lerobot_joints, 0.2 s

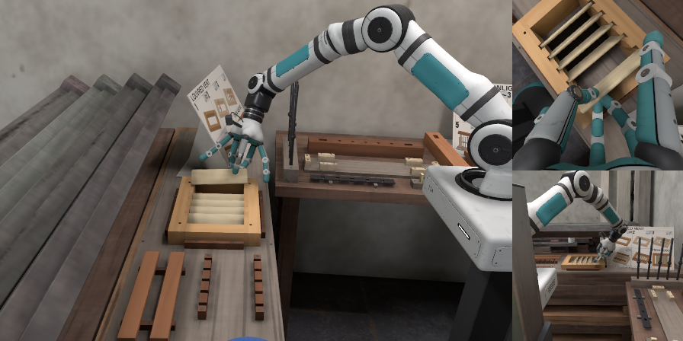R joints 38 49 77 38 64 36, 635 -275 890, 28 48 -83, 0 -87 -50, 4, tips 0 -10 146, 97 -31 142, 7 8 147, -6 8 147, -89 -29 145. Torso joints 640. Camera 619 901 1446, -3 -90 -43, -100 2 4
{"j1.pos": 38.1, "j2.pos": 49.0, "j3.pos": 77.5, "j4.pos": 37.6, "j5.pos": 64.4, "j6.pos": 36.4, "grip.pos": 2, "thumb_x.pos": 0.0, "thumb_y.pos": -10.0, "thumb_z.pos": 146.2, "index_x.pos": 97.0, "index_y.pos": -31.3, "index_z.pos": 142.0, "middle_x.pos": 6.8, "middle_y.pos": 7.9, "middle_z.pos": 147.0, "ring_x.pos": -5.6, "ring_y.pos": 7.7, "ring_z.pos": 147.1, "little_x.pos": -88.7, "little_y.pos": -28.8, "little_z.pos": 144.8, "t1.pos": 639.7}

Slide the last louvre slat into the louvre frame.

{"j1.pos": 37.6, "j2.pos": 49.0, "j3.pos": 77.9, "j4.pos": 37.5, "j5.pos": 63.8, "j6.pos": 36.4, "grip.pos": 0, "thumb_x.pos": 0.0, "thumb_y.pos": 2.8, "thumb_z.pos": 137.5, "index_x.pos": 99.8, "index_y.pos": -32.2, "index_z.pos": 140.3, "middle_x.pos": 0.8, "middle_y.pos": -2.1, "middle_z.pos": 141.0, "ring_x.pos": 2.7, "ring_y.pos": -2.8, "ring_z.pos": 139.0, "little_x.pos": -88.8, "little_y.pos": -28.9, "little_z.pos": 144.7, "t1.pos": 639.7}
